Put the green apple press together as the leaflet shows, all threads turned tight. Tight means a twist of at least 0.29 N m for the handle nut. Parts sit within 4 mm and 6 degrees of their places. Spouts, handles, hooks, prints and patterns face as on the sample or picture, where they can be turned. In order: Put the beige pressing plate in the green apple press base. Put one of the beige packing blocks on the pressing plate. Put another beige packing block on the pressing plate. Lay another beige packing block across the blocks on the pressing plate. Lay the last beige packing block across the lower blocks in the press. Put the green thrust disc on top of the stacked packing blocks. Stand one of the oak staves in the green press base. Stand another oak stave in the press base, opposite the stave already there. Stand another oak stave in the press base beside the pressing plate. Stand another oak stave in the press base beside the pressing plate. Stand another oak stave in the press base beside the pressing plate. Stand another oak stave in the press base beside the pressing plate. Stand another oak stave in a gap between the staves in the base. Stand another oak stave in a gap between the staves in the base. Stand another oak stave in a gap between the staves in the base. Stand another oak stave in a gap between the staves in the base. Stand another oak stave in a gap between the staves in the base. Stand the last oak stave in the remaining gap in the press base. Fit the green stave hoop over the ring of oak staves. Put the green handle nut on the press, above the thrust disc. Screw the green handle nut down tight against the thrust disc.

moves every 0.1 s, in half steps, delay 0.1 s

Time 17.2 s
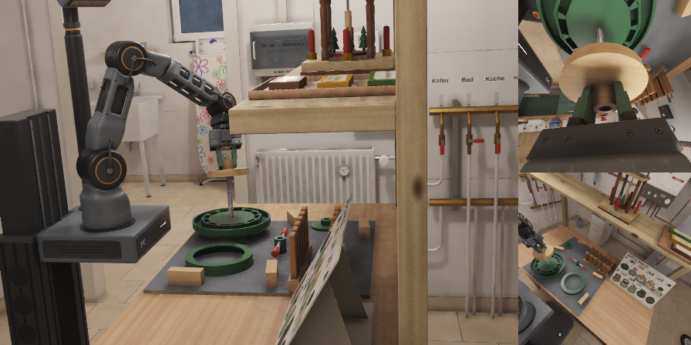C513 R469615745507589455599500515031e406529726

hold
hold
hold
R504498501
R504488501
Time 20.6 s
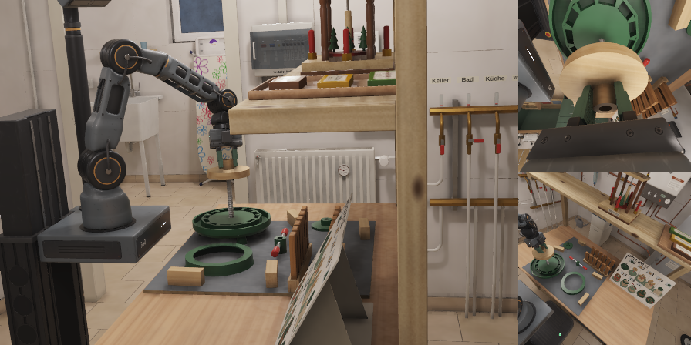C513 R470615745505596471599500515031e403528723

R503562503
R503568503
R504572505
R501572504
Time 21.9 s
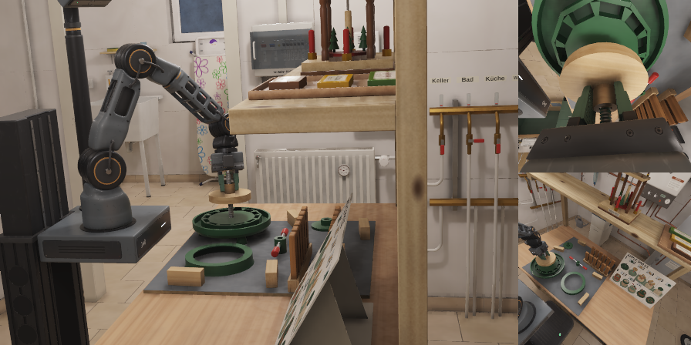C513 R470632745505596471599500515031e411531727

R503454503502500499500
R503452503
R503450503
R503452503
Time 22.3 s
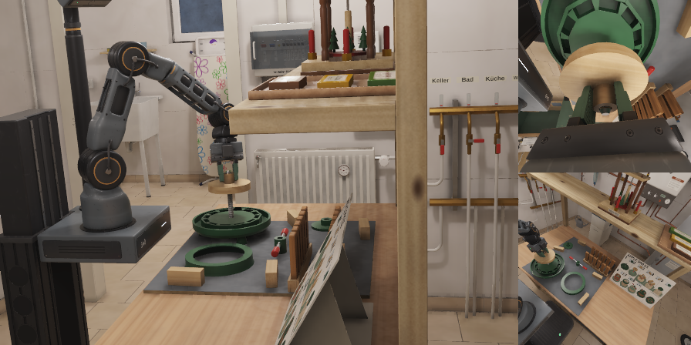C513 R470624745505596472599500515031e407529724

R503452503
R503452503
R503452503
R505454502
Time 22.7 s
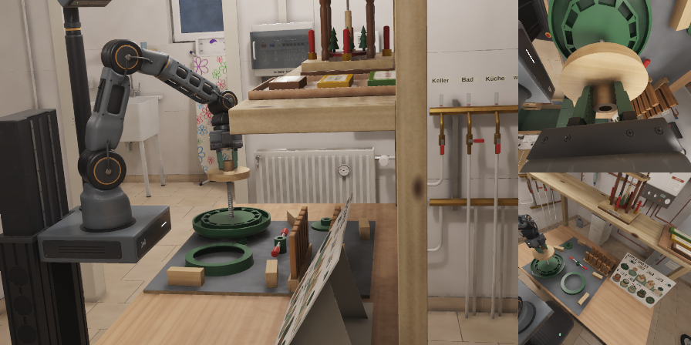C513 R470614745504596471599500515031e403528722

R511460501
R529472492
R551484482
R574488474
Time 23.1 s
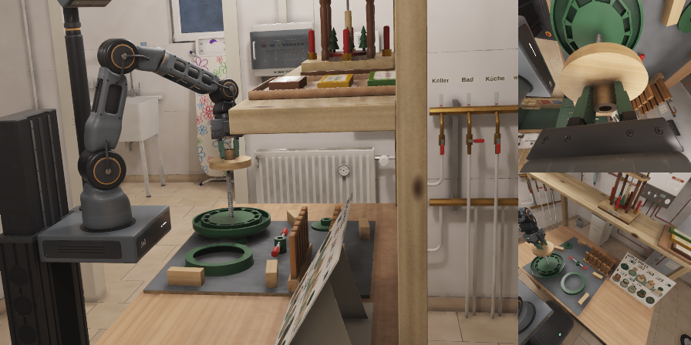C513 R473607745505596472599499515031e402527721

R585488471
R570490476
R547492484
R521494493
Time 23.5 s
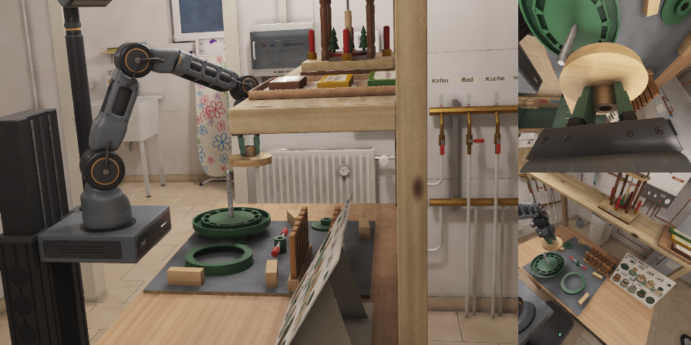C513 R488604739504596472599500515031e412531723

R506498498
hold
hold
R509508497
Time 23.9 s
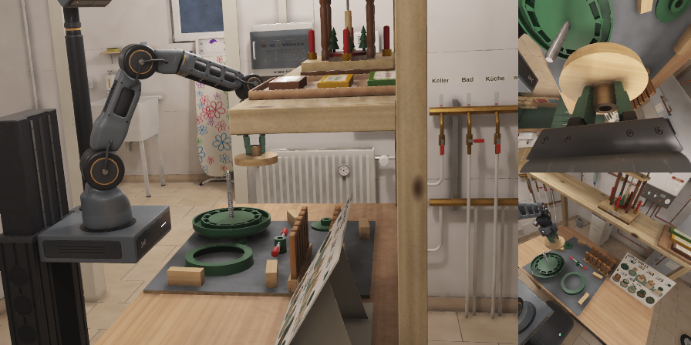C513 R491604738505596472599500515031e414531723

R522522490
R540542482502500499500
R554558473
R562568470
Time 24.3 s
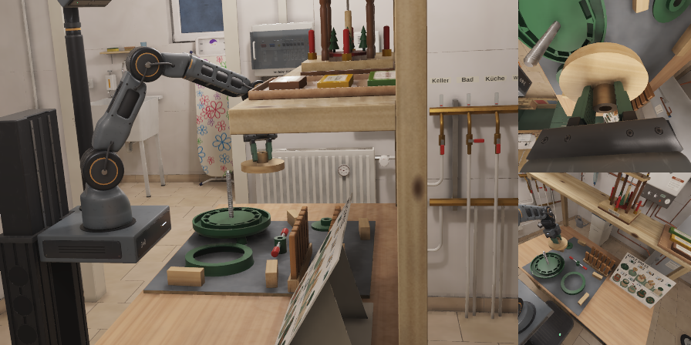C513 R497610736505596472599499515031e419534724

R565574469
R567574468
R567574468
R565572469
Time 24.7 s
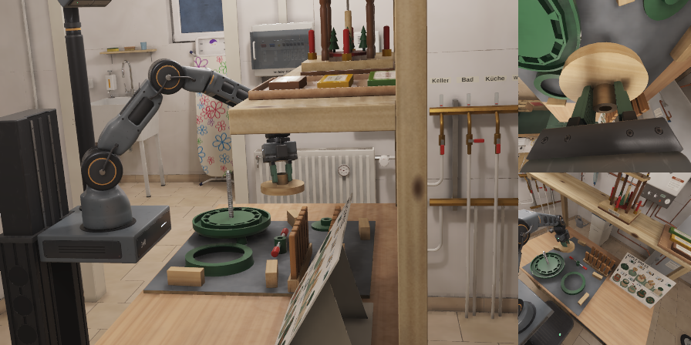C513 R511626729505596472599500515031e433543724

R567572468502500499500
R567572468
R567574466
R565572469
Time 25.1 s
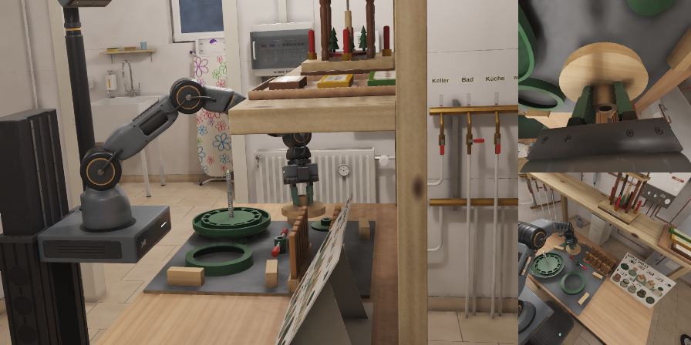C513 R526642723504596473599500515031e446557722

R564570470
R551556476
R536542483
R519528493
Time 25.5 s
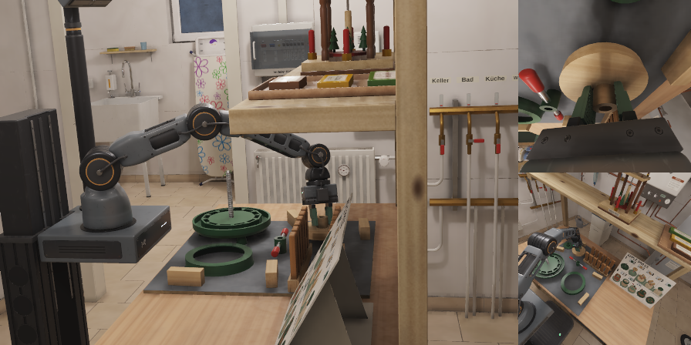C513 R538655717505596473599500515031e457576720

R506524498
R500518500
R500514500
R500508500
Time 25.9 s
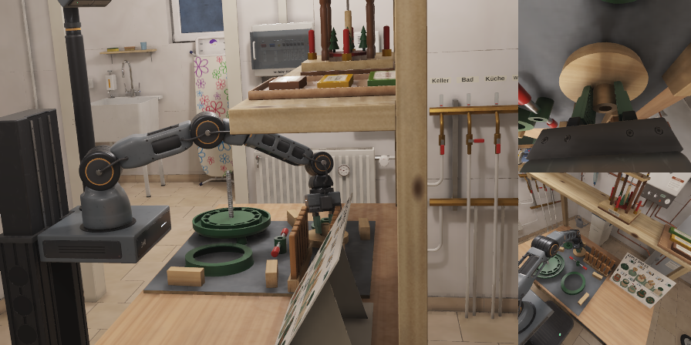C513 R539660716505596473599499515031e459582720

R500504500502500499515
hold
R500502500500500500500
hold
hold
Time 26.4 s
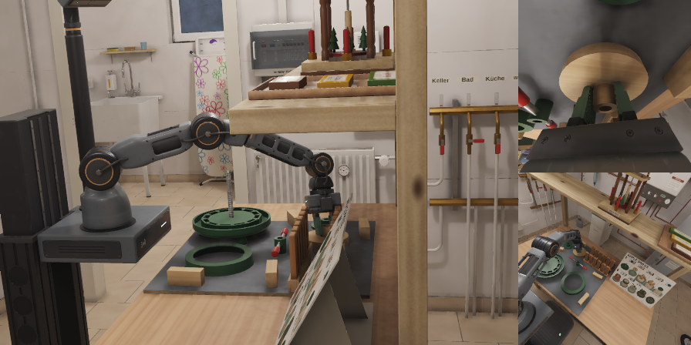C513 R540661716505596474599499515031e459582720

hold
hold
hold
hold
R500498500493500498500
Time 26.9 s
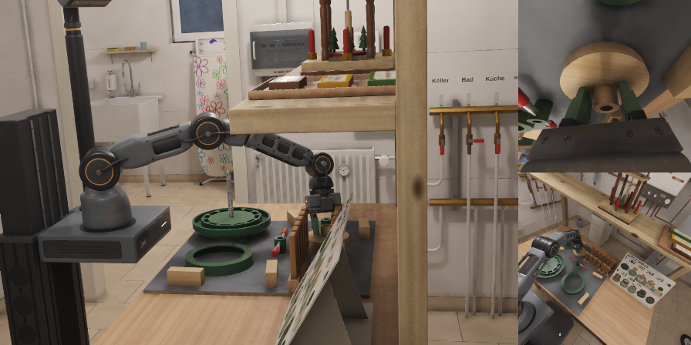C513 R540661717505596474599499515046e459582720

R499492498487500498500
R499490498476500498500
R499492498466500495500
R500494500464500493500
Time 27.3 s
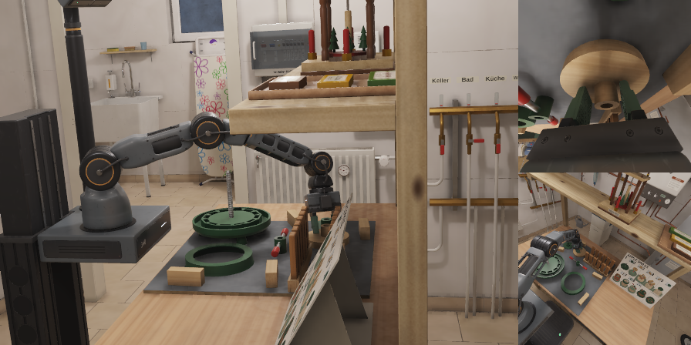C513 R539659716506593465599499515046e459582722

R502494499464500493500
R501494497469500496500
R500498500473500497500
R500498500
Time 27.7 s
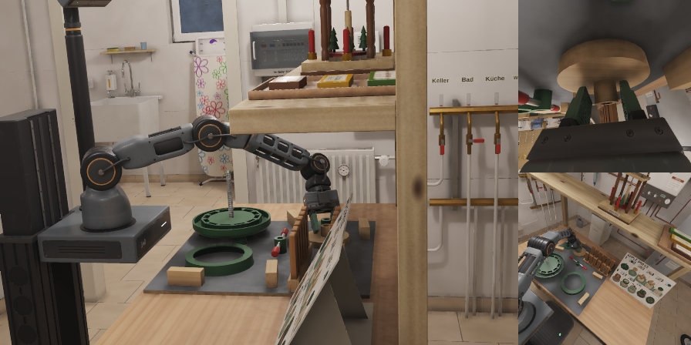C513 R540658716510583444599499515046e459586727

R500500500496500499500
hold
hold
R503500501
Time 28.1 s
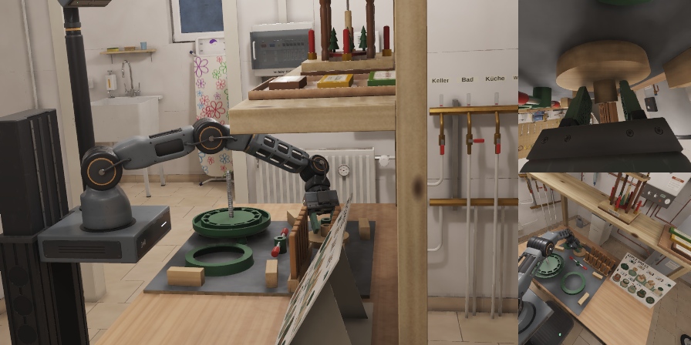C513 R540658716511577437599499515046e459587729

R503500501500500500477
hold
hold
hold
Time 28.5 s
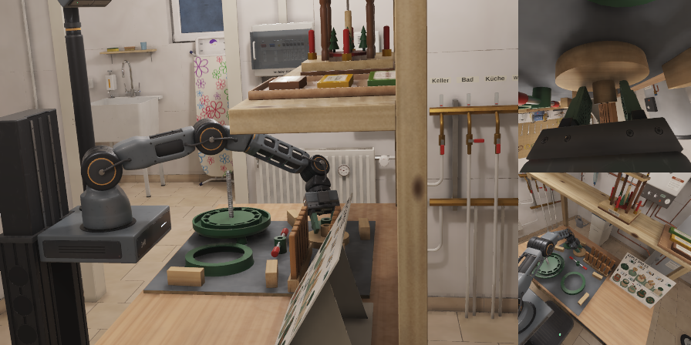C513 R540658716511577437599499515046e459588729

hold
hold
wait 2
R502498499
R500484500500500500490
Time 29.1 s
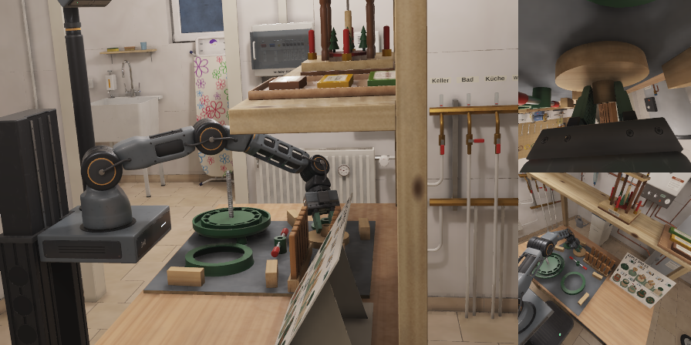C513 R540658716511577437599499515031e459588729

R494466502
R476444510
R456432519
R438424528
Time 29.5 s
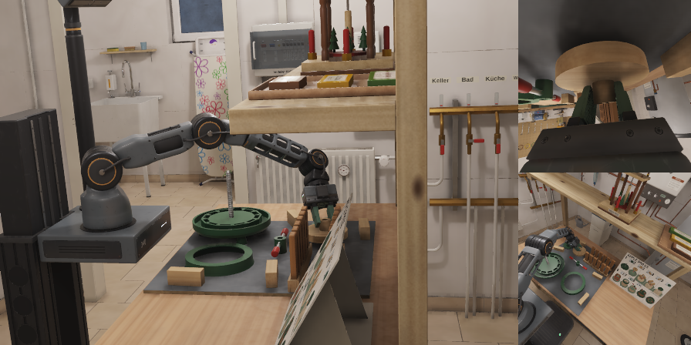C513 R538652717511577437599499515031e457581729

R426422532
R424422533
R424422533
R423420533499500503500
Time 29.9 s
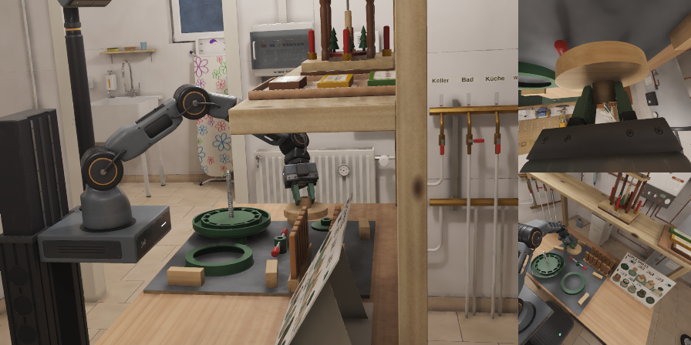C513 R524636723511577437599498516031e447560731

R423420533
R424422533
R424422531498502501500
R426424530
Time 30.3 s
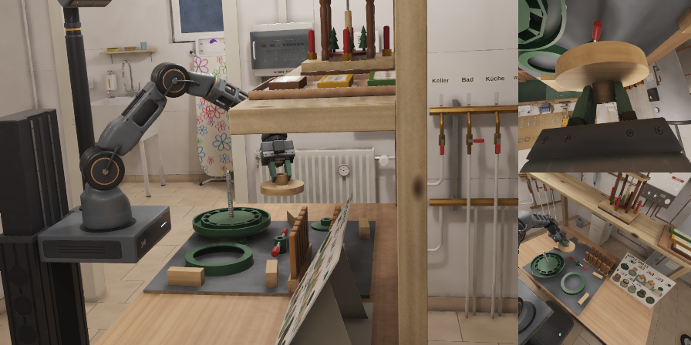C513 R507620730511577437599499516031e432544731

R430428531
R447444525
R465462516
R484482508
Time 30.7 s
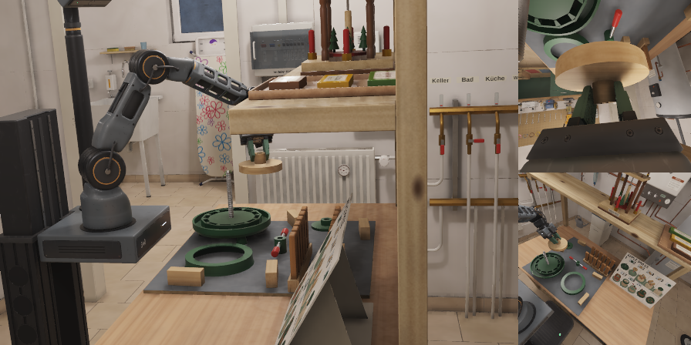C513 R493605735511577437599499516031e419535730

R494494502
hold
hold
R486500507
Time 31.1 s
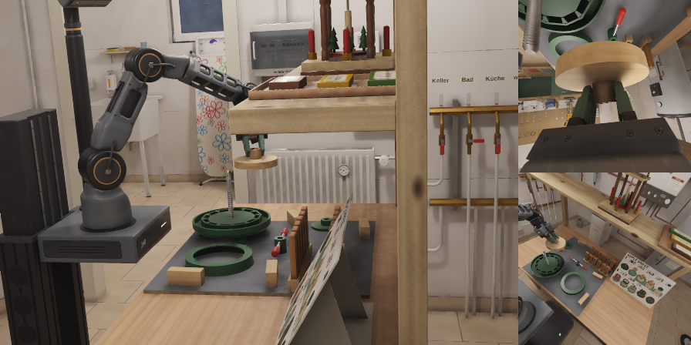C513 R491603736510577437599499515031e417534730

R465500514
R440500523
R425500528
R423502529503500501500
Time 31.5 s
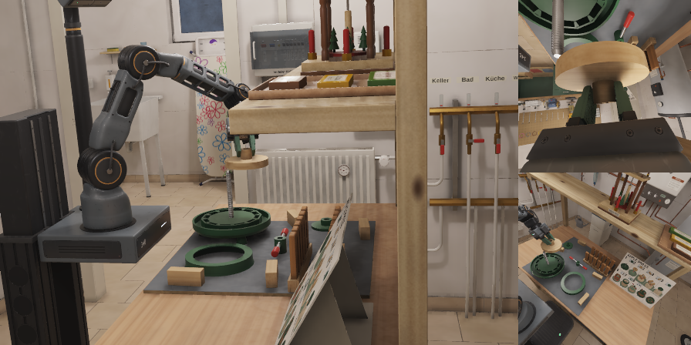C513 R482604740511577437599499516031e413532729

R433504525
R457510517
R480516509
R495520504
